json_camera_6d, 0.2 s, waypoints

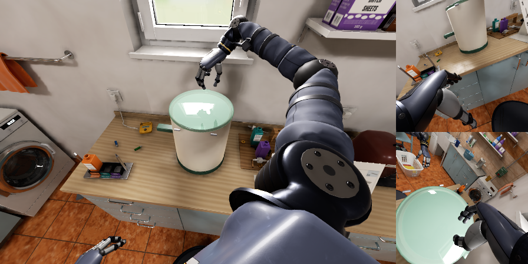R 49 -203 649, 0 69 73, -96 21 -20, 37, tips 15 21 124, 24 73 125, 6 73 125, -10 41 66, -21 39 60. L -260 415 473, 33 59 74, -7 80 -60, 96, tips 15 12 123, 21 -106 124, 4 -106 125, -13 -107 122, -28 -104 102. Base. Head -44 47. Camera 776, 0 -68 -73
{"right": {"position": [0.049, -0.203, 0.649], "rotation": [0.287, 0.697, -0.657, -0.958, 0.207, -0.199], "gripper": 0.037, "thumb": [0.015, 0.021, 0.124], "index": [0.024, 0.073, 0.125], "middle": [0.006, 0.073, 0.125], "ring": [-0.010, 0.041, 0.066], "little": [-0.021, 0.039, 0.060]}, "left": {"position": [-0.260, 0.415, 0.473], "rotation": [0.941, -0.144, -0.305, -0.074, 0.796, -0.601], "gripper": 0.096, "thumb": [0.015, 0.012, 0.123], "index": [0.021, -0.106, 0.124], "middle": [0.004, -0.106, 0.125], "ring": [-0.013, -0.107, 0.122], "little": [-0.028, -0.104, 0.102]}, "base": [0.000, 0.000, 0.000], "head": [-0.766, 0.821]}

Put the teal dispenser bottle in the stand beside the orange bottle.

{"right": {"position": [0.047, -0.203, 0.649], "rotation": [0.292, 0.696, -0.656, -0.956, 0.211, -0.202], "gripper": 0.037, "thumb": [0.016, 0.021, 0.124], "index": [0.024, 0.073, 0.125], "middle": [0.006, 0.073, 0.125], "ring": [-0.010, 0.041, 0.065], "little": [-0.021, 0.039, 0.060]}, "left": {"position": [-0.261, 0.415, 0.473], "rotation": [0.941, -0.144, -0.305, -0.073, 0.796, -0.601], "gripper": 0.096, "thumb": [0.015, 0.012, 0.123], "index": [0.021, -0.106, 0.124], "middle": [0.004, -0.106, 0.125], "ring": [-0.013, -0.107, 0.122], "little": [-0.028, -0.104, 0.102]}, "base": [0.000, 0.000, -0.021], "head": [-0.766, 0.821]}
